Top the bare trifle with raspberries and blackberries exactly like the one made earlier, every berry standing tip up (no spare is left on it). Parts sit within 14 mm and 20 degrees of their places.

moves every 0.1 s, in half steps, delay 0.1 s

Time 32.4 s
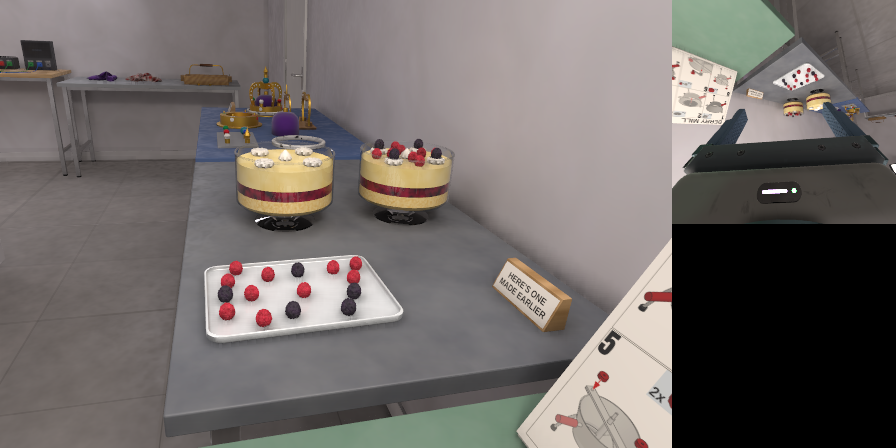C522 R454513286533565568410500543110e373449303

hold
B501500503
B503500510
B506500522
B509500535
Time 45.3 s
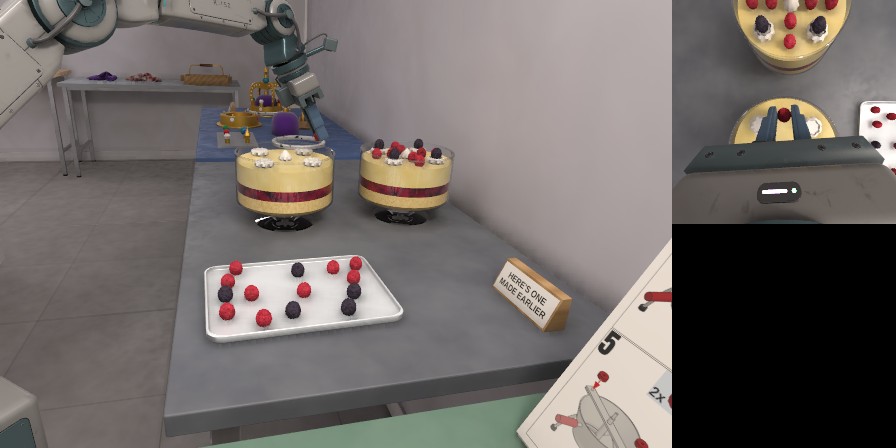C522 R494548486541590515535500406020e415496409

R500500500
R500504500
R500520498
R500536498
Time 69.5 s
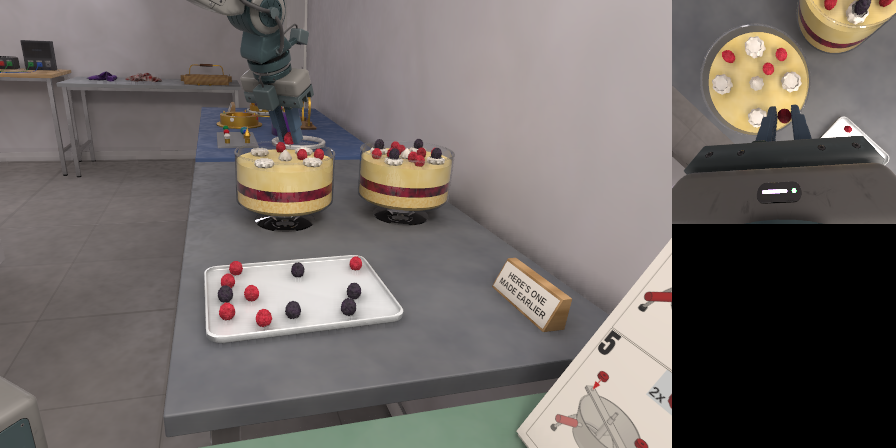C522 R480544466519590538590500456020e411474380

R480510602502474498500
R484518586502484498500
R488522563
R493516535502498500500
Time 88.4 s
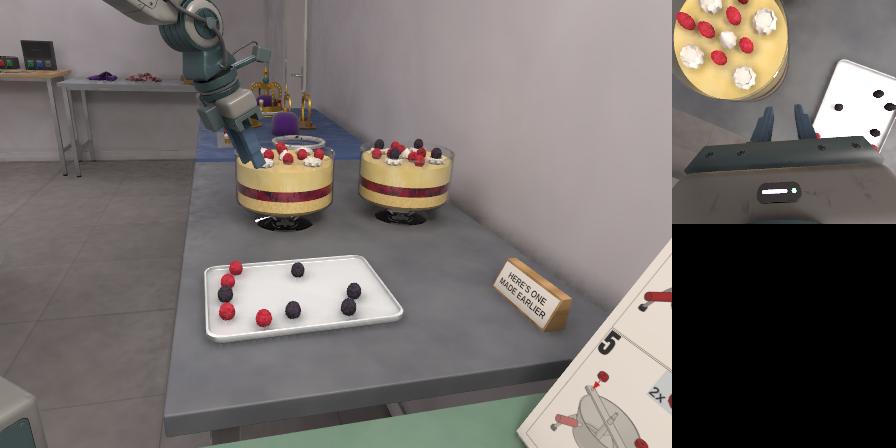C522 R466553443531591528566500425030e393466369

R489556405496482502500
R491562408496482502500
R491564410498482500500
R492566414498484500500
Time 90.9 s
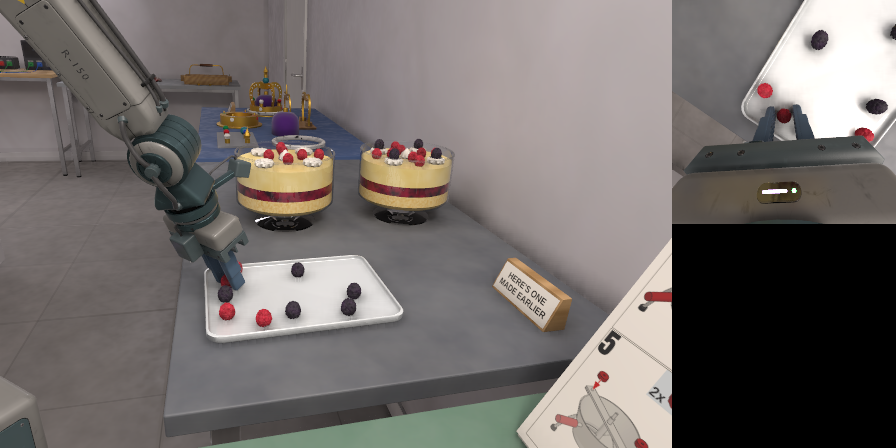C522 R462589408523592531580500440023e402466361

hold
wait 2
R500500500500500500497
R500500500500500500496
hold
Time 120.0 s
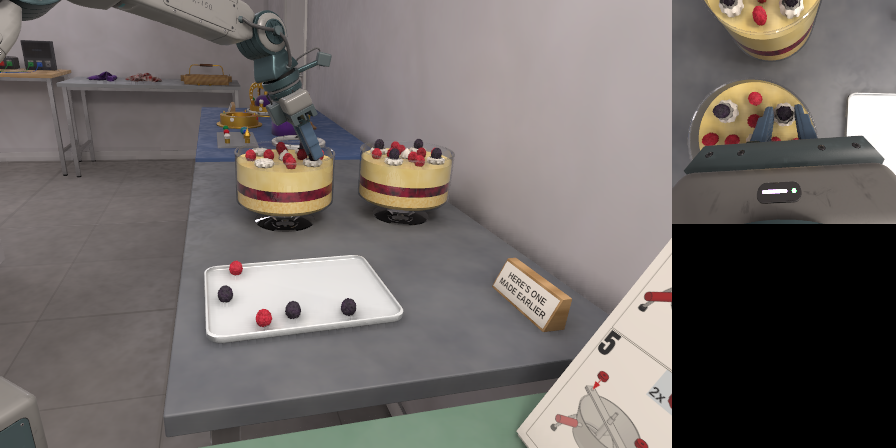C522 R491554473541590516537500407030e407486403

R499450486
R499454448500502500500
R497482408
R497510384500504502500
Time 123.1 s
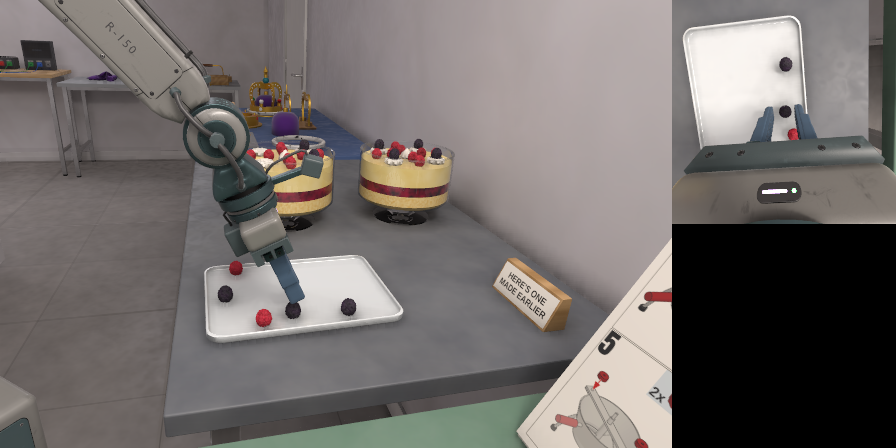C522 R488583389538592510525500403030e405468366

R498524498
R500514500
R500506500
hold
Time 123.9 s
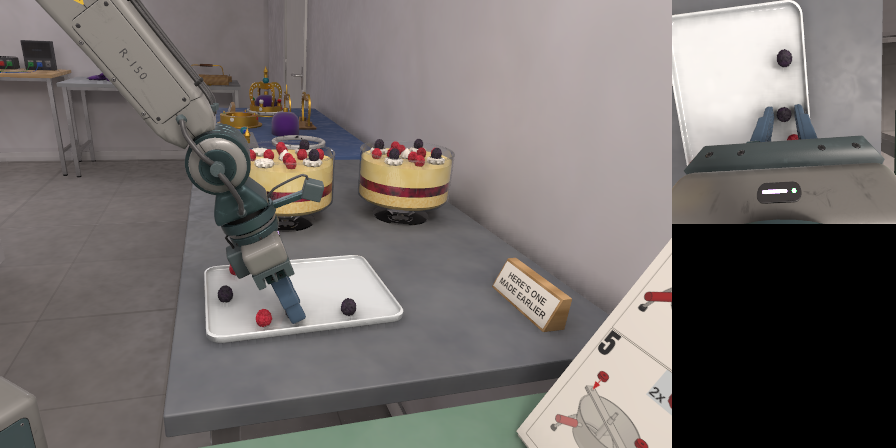C522 R489589388538592510525500403022e409470367

hold
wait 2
R500500500500500500497
R500500500500500500496
hold
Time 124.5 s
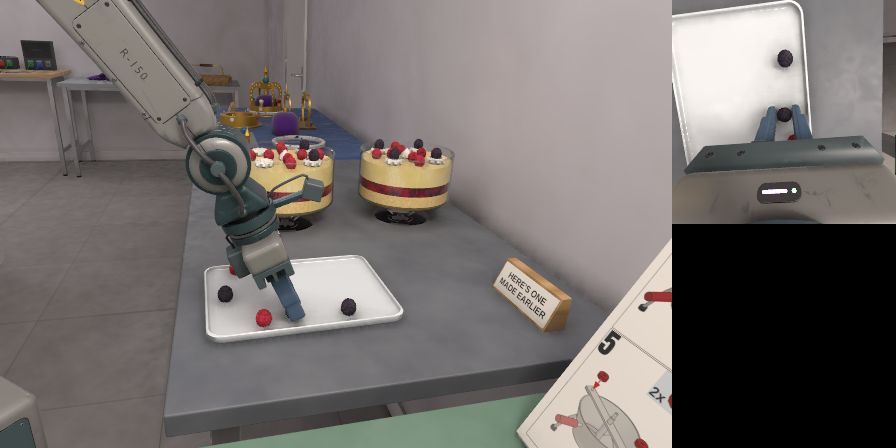C522 R489589388538592510525500403021e409470368

hold
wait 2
R497476510
R494452525
R487430552
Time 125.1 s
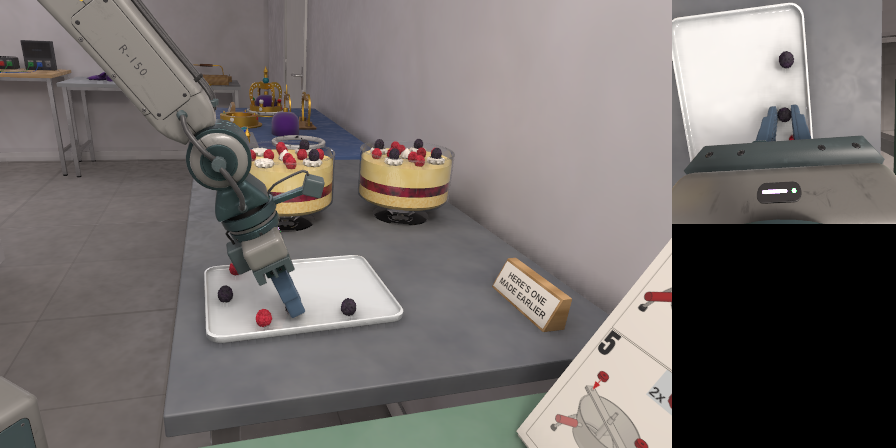C522 R489586390538592510525500403019e408469368

R481426572500498500500
R479426589500494500500
R477430595500494498500
R477436597500494498500
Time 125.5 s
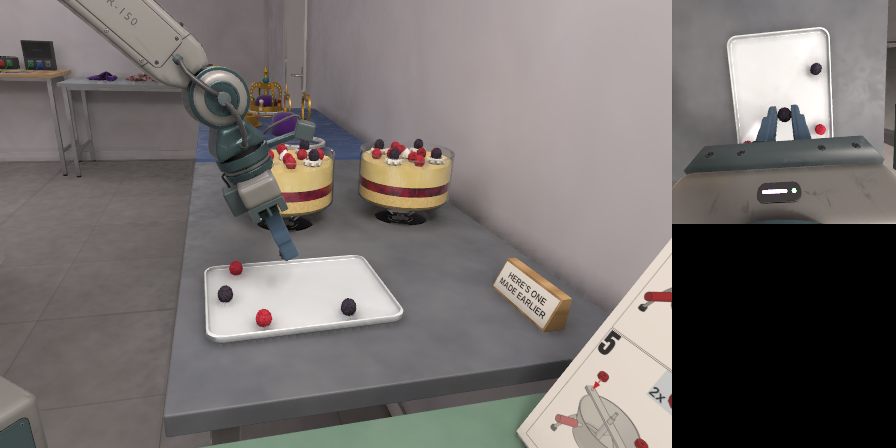C522 R485571404538592511528500404019e398466368

R478438601502492498500
R476442601502492498500
R476444603502492498500
R474448605500492500500
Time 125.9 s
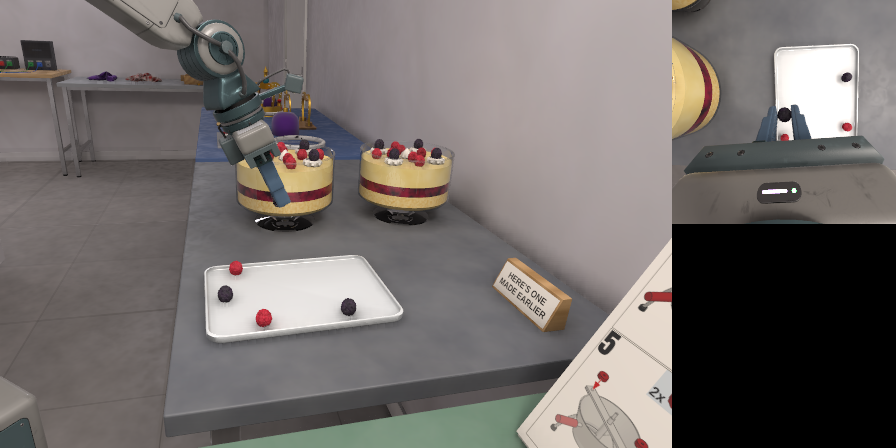C522 R480559424539591513532500405019e394466370

R474452607500492500500
R474456607502492498500
R473460609502492498500
R473464609502492498500
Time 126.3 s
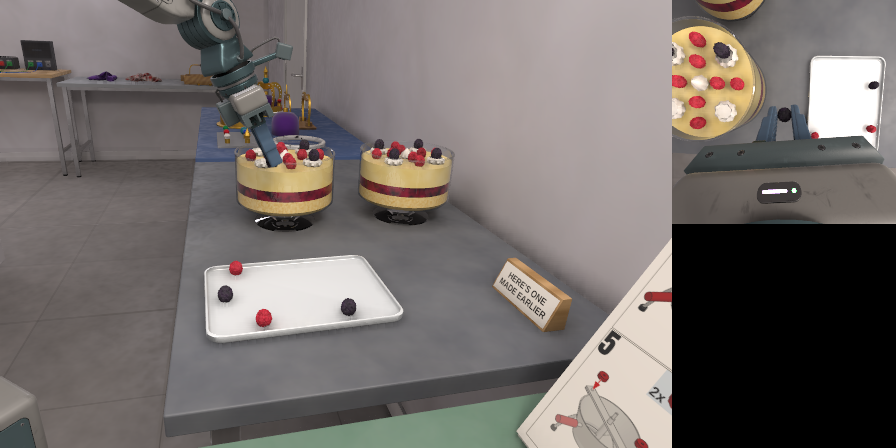C522 R475549446539591516537500407019e392468377

R473470611502492498500
R473476613502492498500
R473482613500494498500
R475492611500494498500
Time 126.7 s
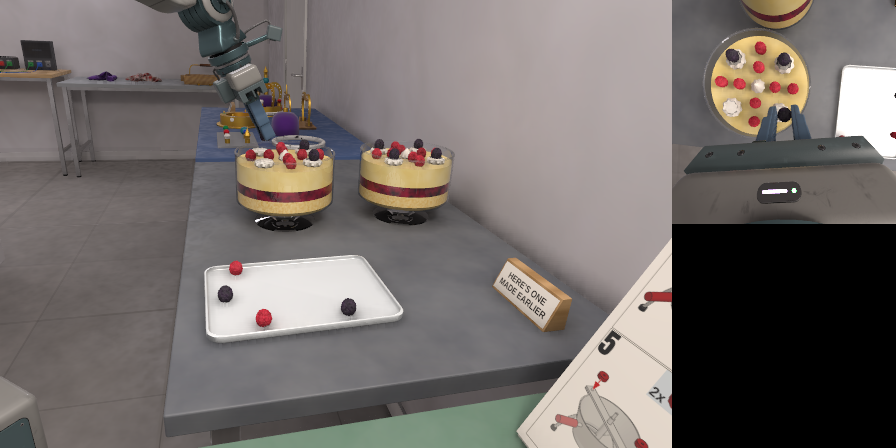C522 R469544468539590518542500409019e393473388

R474502607502494498500
R478508587
R484512566
R492508537
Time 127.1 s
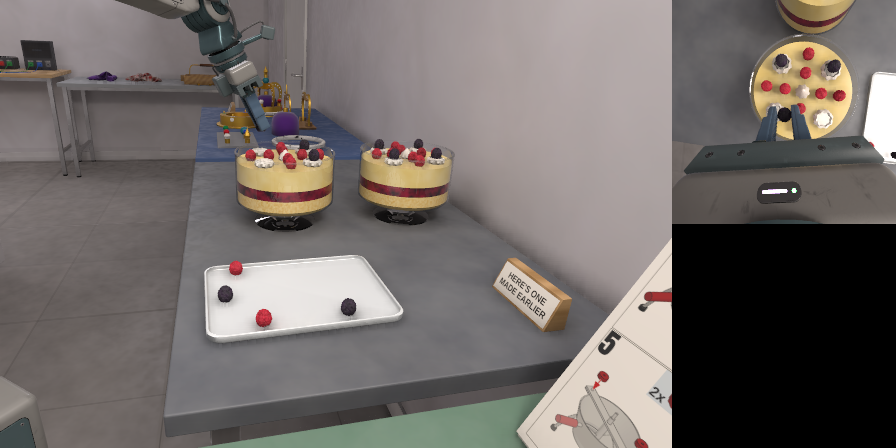C522 R464544487539590519545500410019e394481401

hold
R500498500
hold
hold
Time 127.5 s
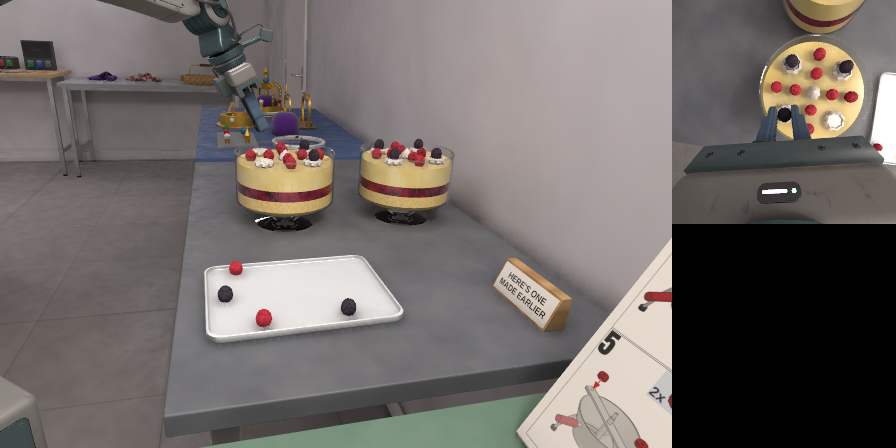C522 R463545490539590520545500410019e394484405

R498518500
R498536500
R498546500
R500538500
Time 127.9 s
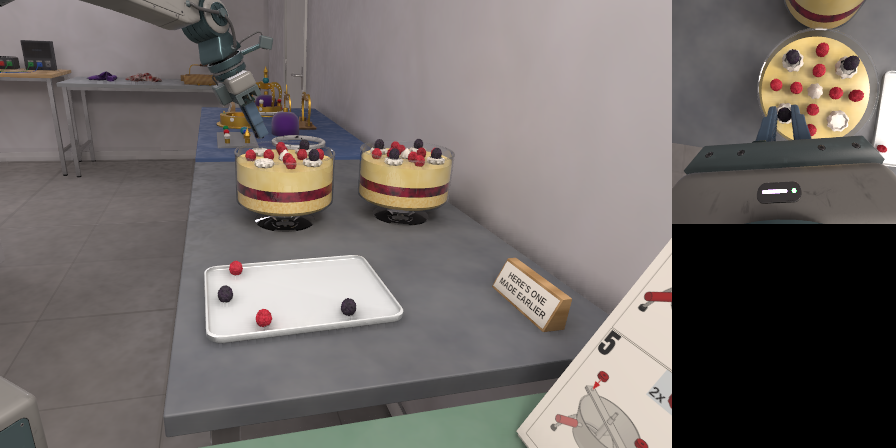C522 R463549491539590520545500411019e394484405

R500526498
R500514500500500500510
R500506500
hold
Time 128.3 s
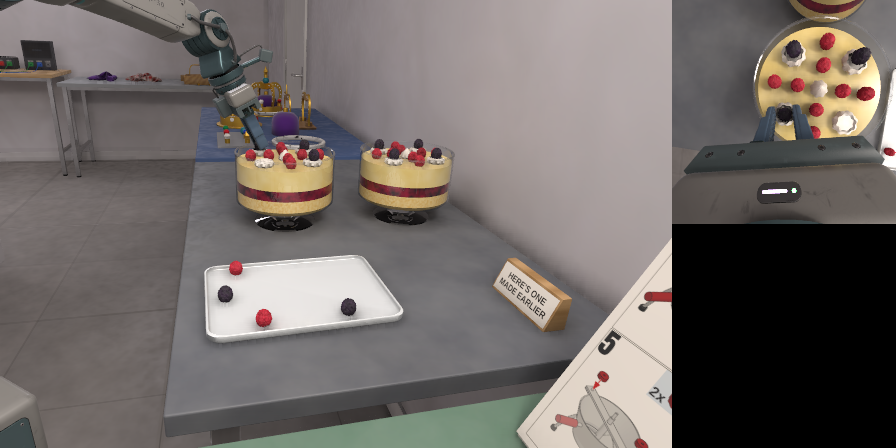C522 R463554491539590520545500411030e394485406

hold
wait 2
R500474498
R499452488
R499450450
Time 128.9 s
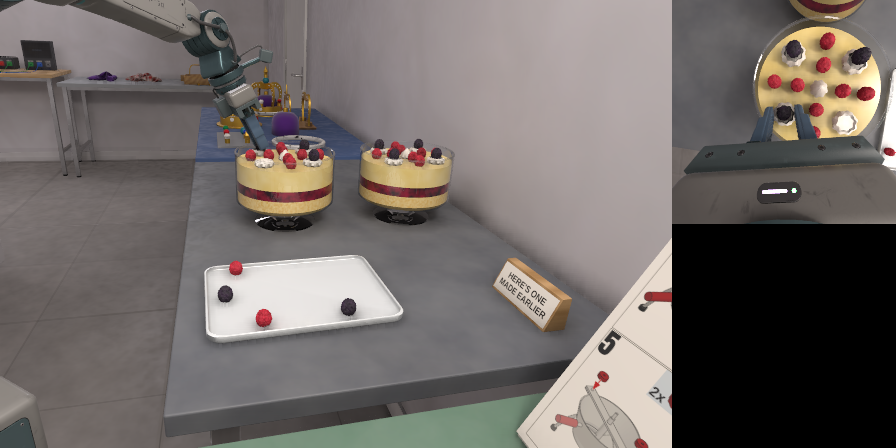C522 R463553491539590520545500411029e394485406

R501472409
R501490385500500502500
R500502381498498502500
R500512381498498502500
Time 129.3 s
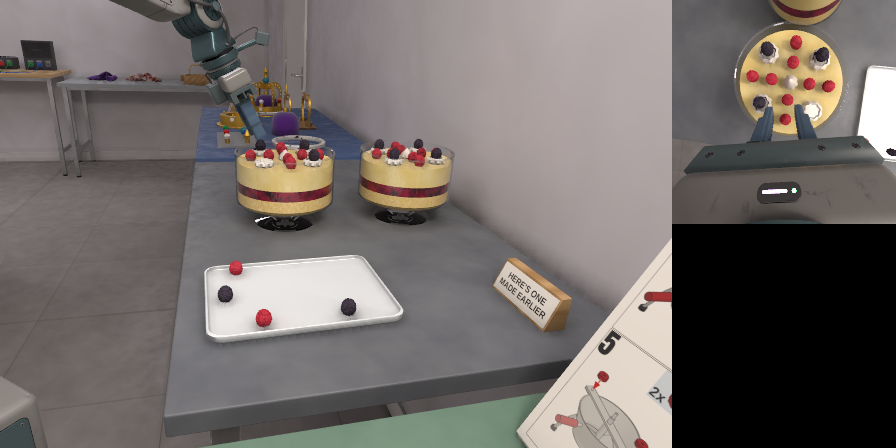C522 R463546476539590520545501411029e391475393

R500520381498496502500
R501526383
R501534387498496502500
R501540389
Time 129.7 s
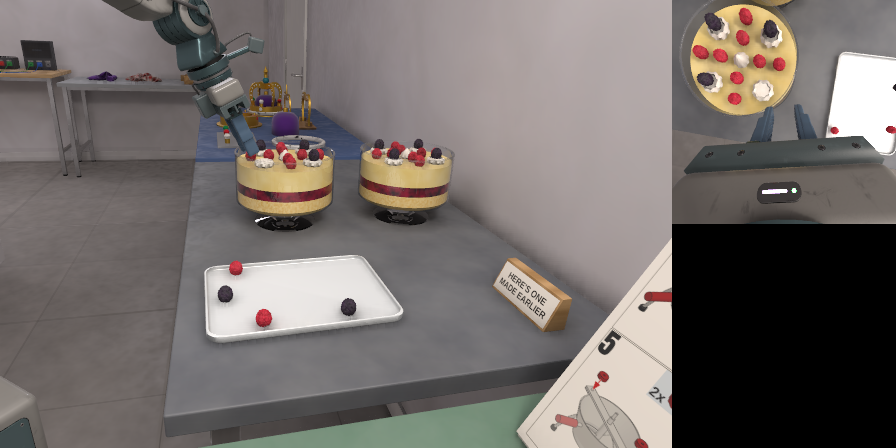C522 R463550452538590520547500412029e389467376

R501544389498498502500
R499548392496498502500
R500552394496496504500
R500556396
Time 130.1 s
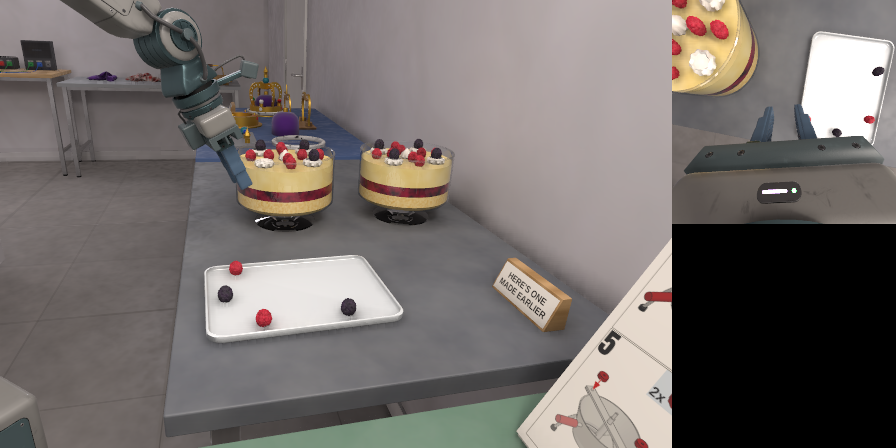C522 R463558430536591520549500413029e388464363

R500560398498498502500
R500562403
R501560413498498502500
R501554428
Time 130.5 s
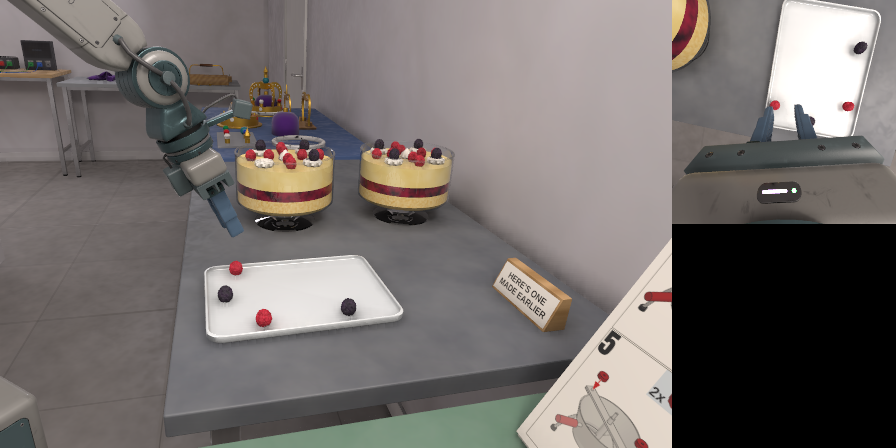C522 R463570410534592520550500414029e387463356

R500542444
R499524468
R501508488
hold
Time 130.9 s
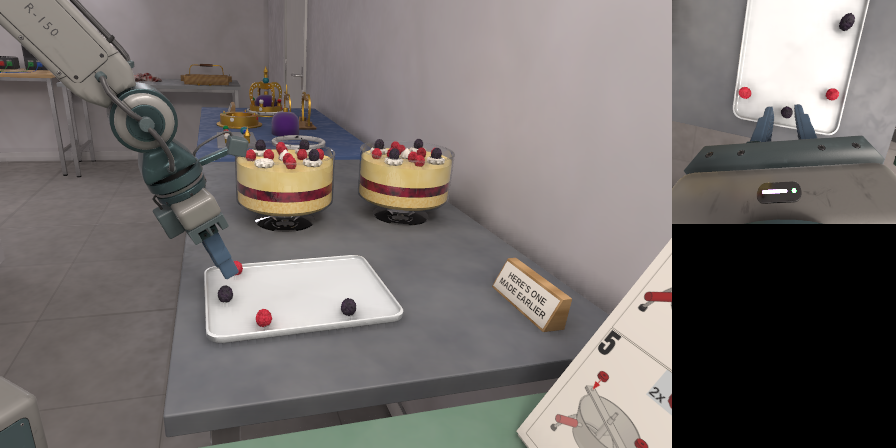C522 R463579398533592520551500414029e389463356

hold
R500500500
R500512500
R500530500
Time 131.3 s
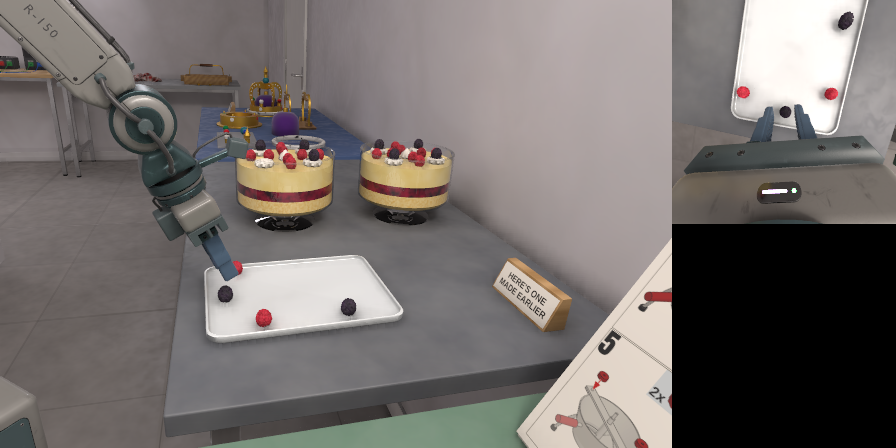C522 R463579398533592520551500414029e389463356

R502542500
R502540500
R502532498
R500520498
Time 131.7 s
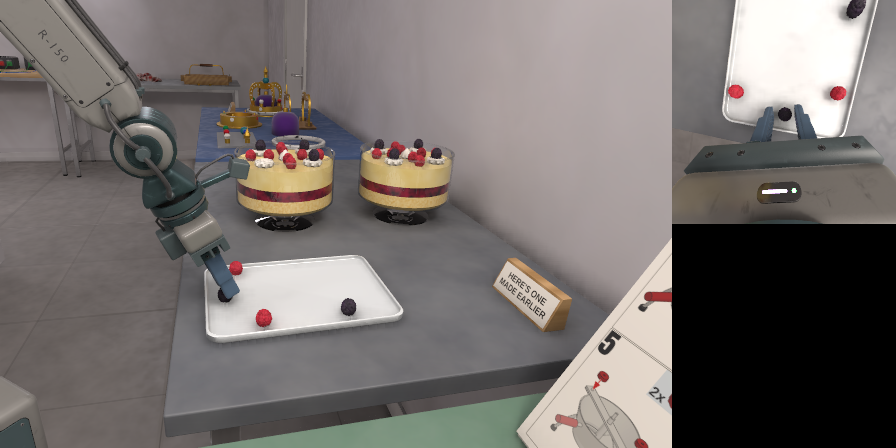C522 R464587398533592520551500414029e394464361

R500510500
hold
hold
hold
R500500500500500500494
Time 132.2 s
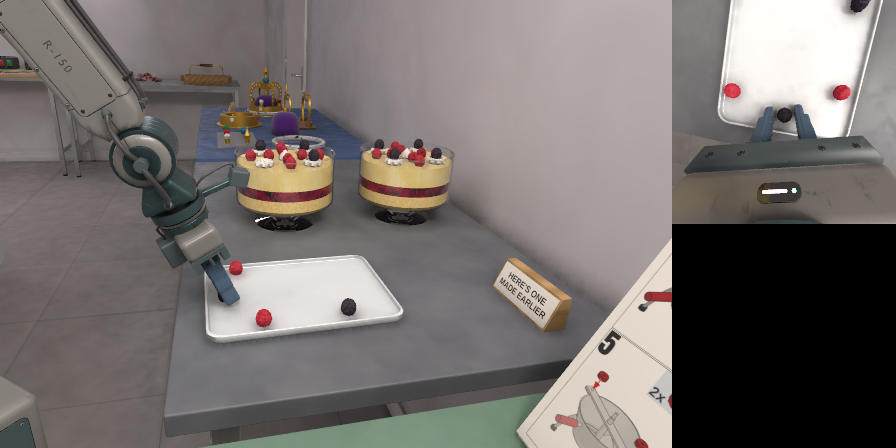C522 R464589398533592520551500414029e396465363

hold
hold
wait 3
R500500500500500500497
R500500500500500500496
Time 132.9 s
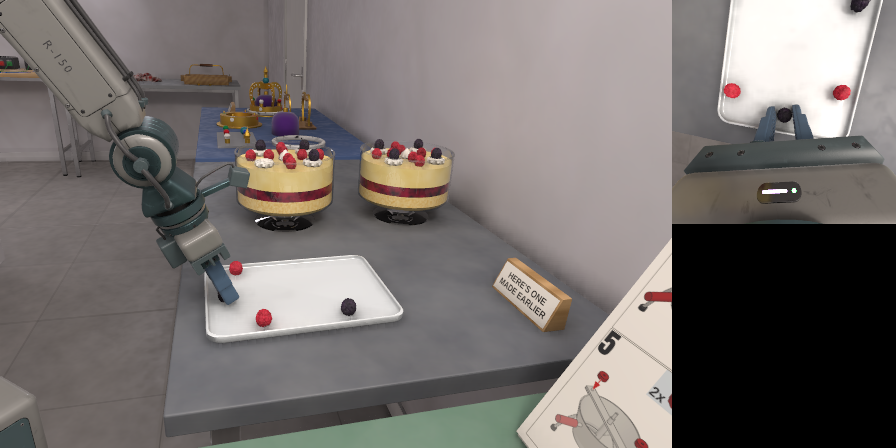C522 R464589398533592520551500414023e396465363

hold
hold
hold
hold
R501474508
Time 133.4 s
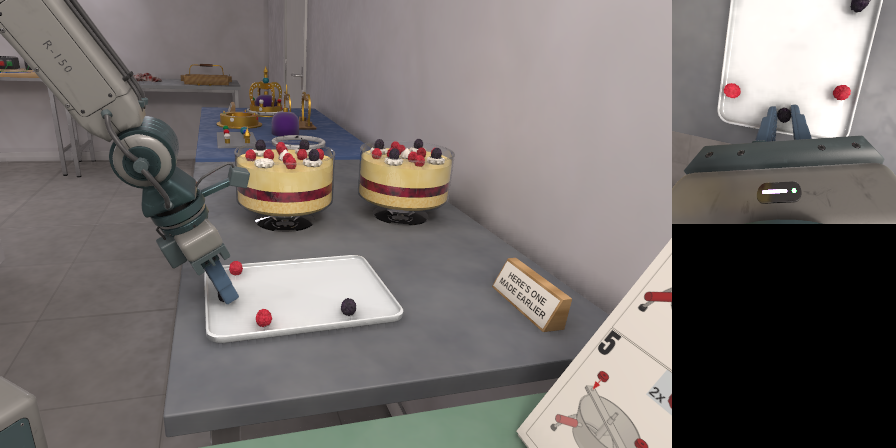C522 R464589398533592520551500414020e396465363

R502446522
R503422548500496500500
R505416568500490500500
R506416586502484498500
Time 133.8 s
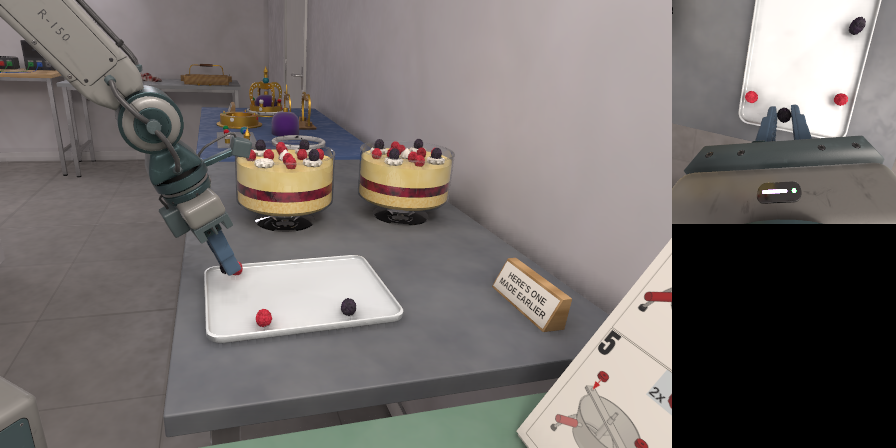C522 R464578404533592520552500415020e390463360

R505420594502480498500
R506426600502480498500
R508432602500480500500
R508436606502478500500
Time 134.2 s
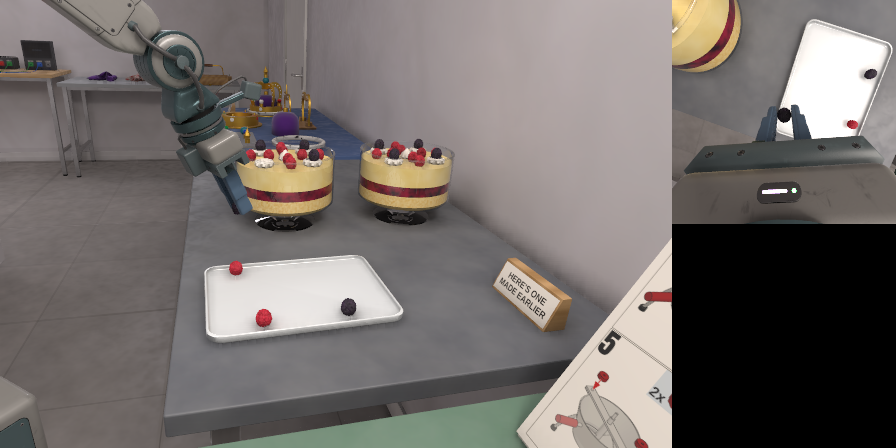C522 R465562423531592525563500422020e388463359

R509440608502478498500e507512552
R507446610502480498500
R505452612502480498500
R509462612502480500500
